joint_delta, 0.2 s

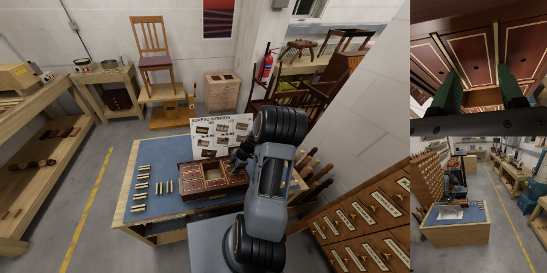R joints 22 31 120 26 39 46, 418 -91 889, 0 30 -96, -100 1 0, 51. Torso joints 531. Base. Head -11 44. Camera 21 151 1562, 70 -14 -70, -19 -98 0

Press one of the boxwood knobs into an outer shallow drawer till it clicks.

R519449514462536500478 B500500500 E499500
